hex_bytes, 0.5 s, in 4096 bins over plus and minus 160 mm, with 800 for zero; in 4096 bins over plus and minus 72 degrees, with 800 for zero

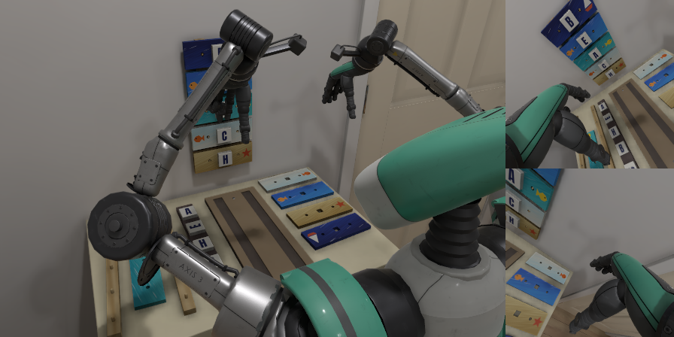R 227 383 959, 0 100 0, -41 0 91, 96, tips 15 -12 123, 21 106 124, 4 106 125, -13 107 122, -28 104 102. L -39 322 704, 0 100 0, 41 0 -91, 96, tips 15 12 123, 23 -106 124, 6 -106 125, -10 -40 70, -21 -38 64. Base. Camera 1617, 0 51 86, 100 0 0

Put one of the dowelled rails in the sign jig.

80080080080080080000080080080080080080080080080080080080080080080070B7CB8FE8008007603D680374081780D8F280F7FF8C88007FD7F97D37FD7F47D7800800800
